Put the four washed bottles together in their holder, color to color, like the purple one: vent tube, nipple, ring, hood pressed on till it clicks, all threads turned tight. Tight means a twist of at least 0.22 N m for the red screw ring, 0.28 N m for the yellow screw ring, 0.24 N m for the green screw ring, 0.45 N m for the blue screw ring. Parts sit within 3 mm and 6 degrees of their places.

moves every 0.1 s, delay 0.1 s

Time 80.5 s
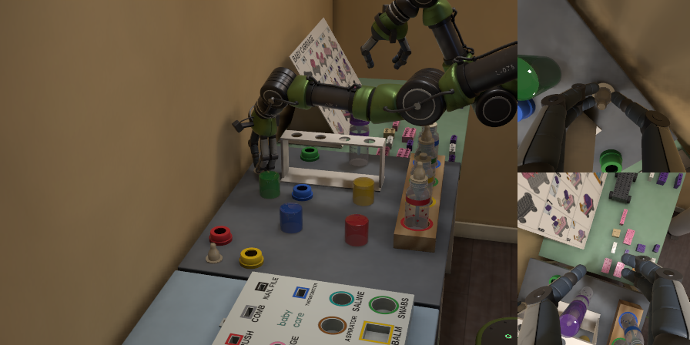C526 R572641700497591540600500509050t500466646i512533647m488533647e638662674 L489688656489599495456500590017t500517645i512485646m488481647e580628603

L507437482
L511443472t500492498i500506498m500509497
L517463465i500507498
L519483463t500491497m500510497
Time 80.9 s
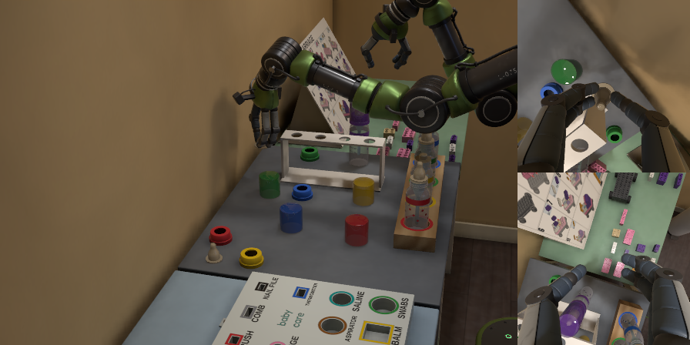C526 R572640700497591540600500509050t500466646i512533647m488533647e638662674 L491669650489599495456499590017t500517645i512485646m488481647e581631601

L516497473
hold
L504500495i500507497
hold
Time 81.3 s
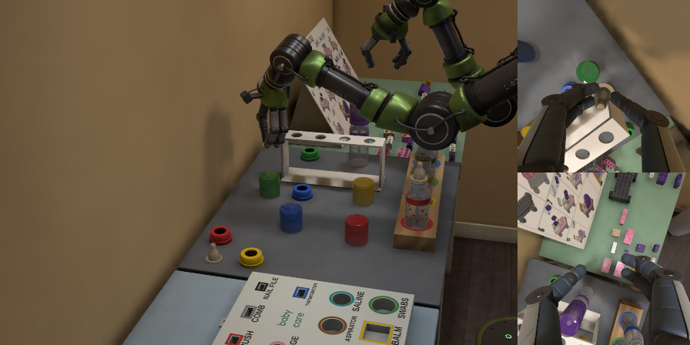C526 R572640700497591540600500509050t500466646i512533647m488533647e638662674 L495667642489599495456500590017t500517645i512485646m488481647e584639595

hold
hold
R501497499 L501497499
R501492500e498494500 L501492499e498492501
